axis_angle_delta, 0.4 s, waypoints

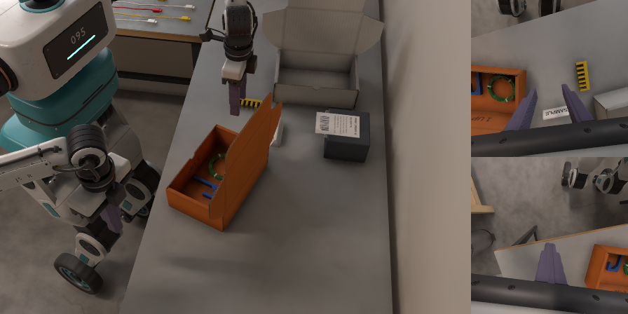R 440 -297 142, -1 0 -100, 0 100 0, 0. L 477 176 105, 1 0 -100, -23 97 0, 54. Base. Camera 914 -643 1040, -30 55 -78, 88 48 0

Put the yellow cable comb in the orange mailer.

right position: 0.0 0.0 0.0; rotation: -0.99 -0.12 -0.04 0.1
left position: -2.1 9.3 -1.6; rotation: 0.06 0.07 1.00 5.7
base: 0.0 0.0 0.0
